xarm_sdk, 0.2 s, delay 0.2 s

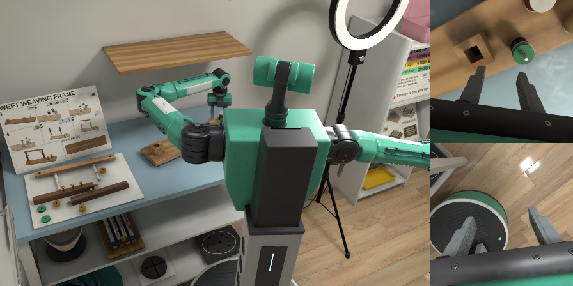R 336 -373 6, 0 0 -100, -16 -99 0, 76. L 630 118 119, 1 0 -100, 1 -100 0, 45. Base. Camera -1032 308 1151, 81 -9 -58, -7 -100 5
right.set_servo_cartesian([336.3, -373.0, 5.9, -179.9, -0.1, -9.4])
right.set_gripper_position(587)
left.set_servo_cartesian([630.3, 118.0, 119.3, 179.9, -0.3, 0.4])
left.set_gripper_position(347)
base.move(0.0, 0.0, 0.0)

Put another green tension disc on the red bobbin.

right.set_servo_cartesian([336.1, -372.6, 6.3, -180.0, -0.2, -9.4])
left.set_servo_cartesian([549.8, 200.7, 121.0, 179.9, -0.4, -0.7])
left.set_gripper_position(368)
base.move(0.0, -0.1, 0.0)
